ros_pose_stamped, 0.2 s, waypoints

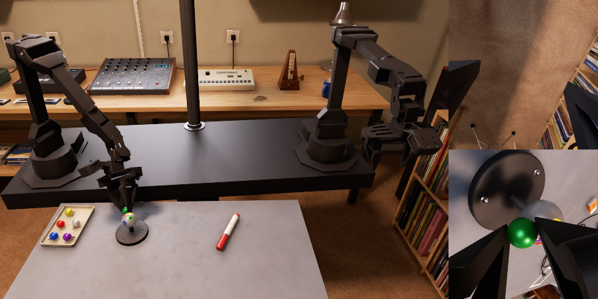R 309 -193 65, 67 17 -73, 35 79 50, 21. L 396 472 233, 1 6 -100, 0 100 6, 66. Camera 977 30 682, -84 7 -54, 8 100 -1
right_pose: {position: {x: 0.3088, y: -0.1928, z: 0.0651}, orientation: {x: 0.262, y: 0.891, z: 0.187, w: 0.320}}
right_gripper: {position: 0.0209}
left_pose: {position: {x: 0.3962, y: 0.4725, z: 0.2329}, orientation: {x: 0.002, y: 0.999, z: 0.032, w: 0.005}}
left_gripper: {position: 0.0660}

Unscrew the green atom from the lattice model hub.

right_gripper: {position: 0.0165}
left_pose: {position: {x: 0.3960, y: 0.4726, z: 0.2330}, orientation: {x: 0.002, y: 0.999, z: 0.032, w: 0.005}}
